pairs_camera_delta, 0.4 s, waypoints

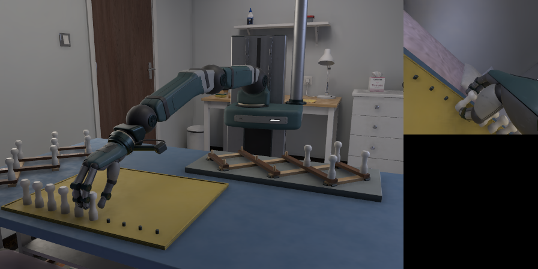R -234 146 743, -19 98 -10, -49 -18 -85, 33, tips 15 23 124, 23 71 125, 6 70 125. Base. Camera 1127, -1 -98 -22

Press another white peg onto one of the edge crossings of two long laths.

position x=+0 y=+0 z=+0 rotation rx=+0.1 ry=+0.1 rz=+0.1 grip=-11 thumb thumb_x=+0 thumb_y=+5 thumb_z=+0 index index_x=+0 index_y=-6 index_z=+0 middle middle_x=+0 middle_y=-7 middle_z=+0 | base forward=+0 left=+0 turn_left=+0.0
